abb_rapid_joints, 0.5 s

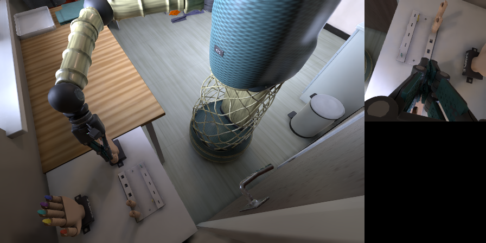R joints 89 23 90 89 -80 -66 -25, 796 134 175, 1 45 -89, 100 -2 0, 1. Torso joints 600. Base. Camera 672 472 759, -26 -45 -86, -85 53 -2
MoveAbsJ [89.3,23.1,90.3,88.8,-79.7,-65.5,-25.4], vmax, fine, tool0;
g_MoveTo 0.8;
Set_torso [599.5];
Set_base [0.0,0.0,0.0];

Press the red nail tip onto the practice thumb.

MoveAbsJ [88.9,23.2,90.8,88.9,-80.0,-65.8,-25.3], vmax, fine, tool0;
g_MoveTo 0.0;
Set_torso [598.5];
Set_base [-0.1,0.0,0.0];
